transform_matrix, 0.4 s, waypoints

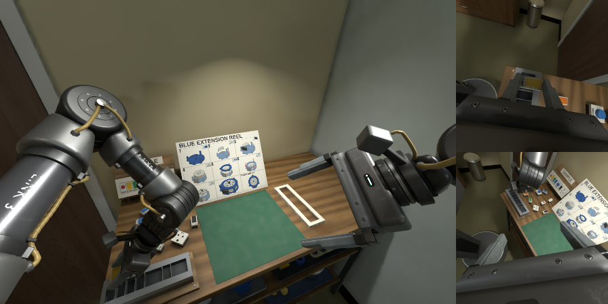R 378 -86 384, 21 73 -66, 91 10 40, 110. L 342 336 113, -33 61 -72, 88 48 1, 44. Base. Camera 140 12 614, 86 12 -49, 14 -99 0
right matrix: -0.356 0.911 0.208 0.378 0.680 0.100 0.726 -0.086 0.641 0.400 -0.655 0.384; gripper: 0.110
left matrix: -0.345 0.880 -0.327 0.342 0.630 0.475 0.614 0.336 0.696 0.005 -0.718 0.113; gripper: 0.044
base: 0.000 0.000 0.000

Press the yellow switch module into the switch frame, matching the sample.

right matrix: -0.356 0.911 0.209 0.378 0.680 0.100 0.726 -0.086 0.641 0.401 -0.655 0.384
left matrix: -0.345 0.876 -0.336 0.339 0.633 0.482 0.606 0.334 0.693 -0.004 -0.721 0.111; gripper: 0.033
